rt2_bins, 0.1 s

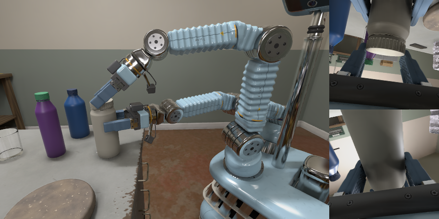R 275 643 111, 21 98 1, -98 21 0, 69. L 279 655 184, 32 70 -64, -91 41 0, 63. Camera -192 785 312, 74 -58 -34, -62 -79 0

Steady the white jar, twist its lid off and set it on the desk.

0 128 128 128 128 128 128 90 128 127 128 128 127 143 109
